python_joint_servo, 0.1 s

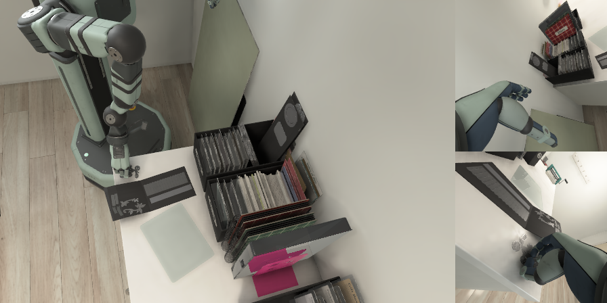R joints 115 -2 0 131 36 34 71, 370 -323 -6, 0 -1 -100, 60 -80 1, 0, tips 15 32 86, 17 47 84, 5 37 59, -8 34 52. L joints 170 22 68 115 69 -34 1, 379 78 424, 0 0 -100, -100 0 0, 81, tips 13 10 103, 18 -89 104, 3 -89 105, -11 -90 102. Torso joints 717. Camera 797 -655 1031, -15 48 -86, 87 48 12
right.servo_j([2.005, -0.033, 0.002, 2.289, 0.634, 0.587, 1.239])
right.gripper.move(0.000)
right.move_thumb(0.015, 0.032, 0.086)
right.move_index(0.017, 0.047, 0.084)
right.move_middle(0.005, 0.037, 0.059)
right.move_ring(-0.008, 0.034, 0.052)
left.servo_j([2.966, 0.391, 1.190, 2.008, 1.207, -0.588, 0.023])
left.gripper.move(0.081)
left.move_thumb(0.013, 0.010, 0.103)
left.move_index(0.018, -0.089, 0.104)
left.move_middle(0.003, -0.089, 0.105)
left.move_ring(-0.011, -0.090, 0.102)
torso.move(0.717)

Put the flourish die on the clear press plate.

right.servo_j([2.002, -0.049, 0.014, 2.277, 0.656, 0.550, 1.289])
right.gripper.move(0.028)
right.move_thumb(0.014, 0.010, 0.091)
right.move_index(0.013, 0.066, 0.092)
right.move_middle(0.005, 0.037, 0.062)
right.move_ring(-0.008, 0.034, 0.056)
left.servo_j([2.966, 0.390, 1.191, 2.008, 1.207, -0.588, 0.024])
